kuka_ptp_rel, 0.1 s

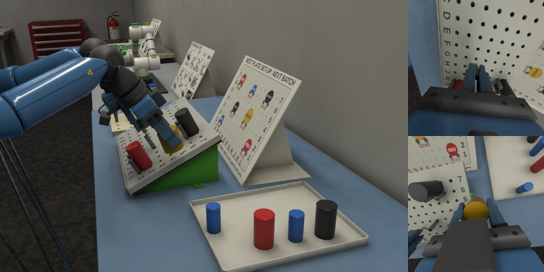R joints -11 -25 130 -17 -75 31, 394 -223 157, 53 -19 -82, -34 -94 0, 50. L joints -42 -4 113 -9 -85 -69, 407 -35 136, 40 -14 -91, 85 -31 42, 11. Torso joints 773. Base. Camera -27 -945 474, 54 76 -36, 81 -59 -4

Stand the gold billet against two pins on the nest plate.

R: GRIP(39.8)
L: PTP_REL {A1 0.17, A2 0.27, A3 -1.58, A4 0.04, A5 1.31, A6 0.05}
L: GRIP(0.0)
